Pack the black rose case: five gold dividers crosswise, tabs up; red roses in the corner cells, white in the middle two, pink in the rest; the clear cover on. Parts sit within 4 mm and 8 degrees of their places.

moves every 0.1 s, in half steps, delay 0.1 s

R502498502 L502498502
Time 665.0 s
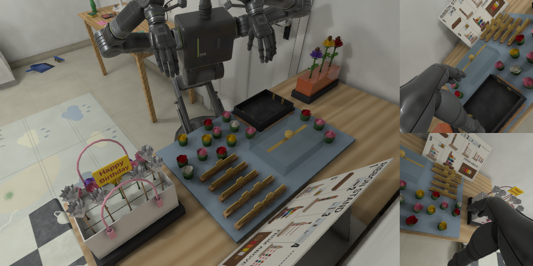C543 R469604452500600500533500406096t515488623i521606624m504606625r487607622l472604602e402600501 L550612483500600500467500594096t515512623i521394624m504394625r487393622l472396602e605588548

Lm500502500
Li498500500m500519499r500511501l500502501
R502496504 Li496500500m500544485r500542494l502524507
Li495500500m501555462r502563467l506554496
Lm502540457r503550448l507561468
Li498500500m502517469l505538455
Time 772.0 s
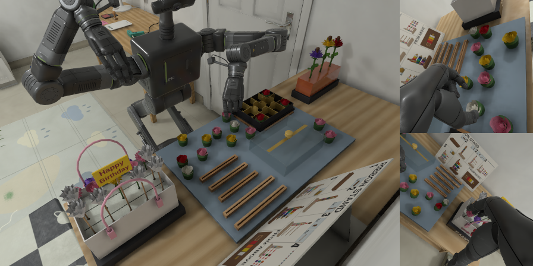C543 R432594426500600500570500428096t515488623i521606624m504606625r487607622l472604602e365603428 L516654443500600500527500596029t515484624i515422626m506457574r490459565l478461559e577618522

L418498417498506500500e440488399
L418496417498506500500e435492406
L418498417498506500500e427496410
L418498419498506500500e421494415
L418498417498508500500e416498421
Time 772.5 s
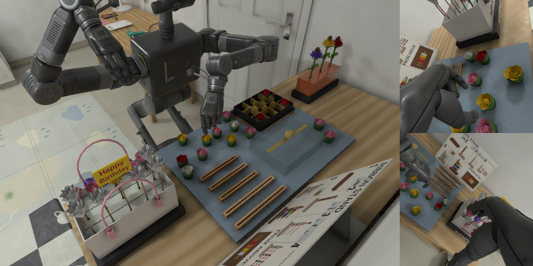C543 R432594426500600500570500428096t515488623i521606624m504606625r487607622l472604602e365603428 L495654422500600501532499595029t515484624i515422626m506457574r490459565l478461559e560616499

L420498419498508502500e412496427
L424498422498506502500e409484436
L435502433498504500500e418484451
L448504446498504500500e427494460
L467512465e450504474
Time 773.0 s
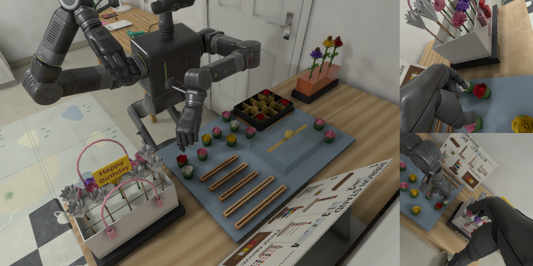C543 R432594426500600500570500428096t515488623i521606624m504606625r487607622l472604602e366603428 L479655405500600501537499593029t515484624i515422626m506457574r490459565l478461559e542614486

L481512482e473510486
L494510496e489508493
hold
hold
hold
hold
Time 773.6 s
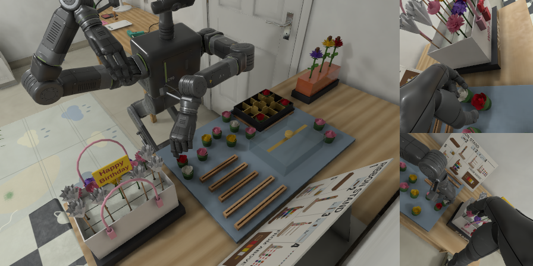C543 R432594426500600500570500428096t515488623i521606624m504606625r487607622l472604602e366603428 L475657401500600500537500593029t515484624i515422626m506457574r490459565l478461559e536615483

hold
hold
L502496504
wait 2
L500496504
hold
L500500504
L498508502
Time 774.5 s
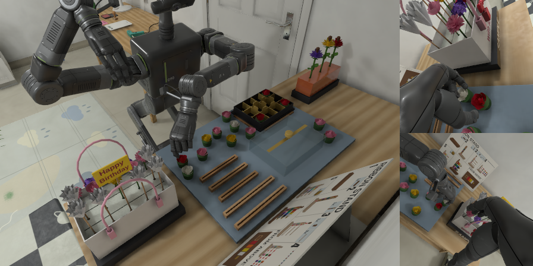C543 R432594426500600500570500428096t515488623i521606624m504606625r487607622l472604602e366603428 L475657401500600500537500593029t515484624i515422626m506457574r490459565l478461559e536615483

L496520500
L494530500
L496536502t500497500i500503500
L498532504t500494500i500505500
L502522502i500505500
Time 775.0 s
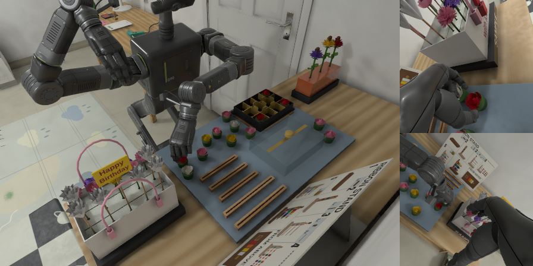C543 R432594426500600500570500428096t515488623i521606624m504606625r487607622l472604602e366603428 L474664401500600500537500593027t515483624i515424626m506457574r490459565l478461559e536618483

L502510502t500496500i500505500
Lt500496500i500506500
Lt500496500i500506500
Lt500496500i500506500
Lt500498499i500504499
Lt500497499m500500498r500500499l501500499
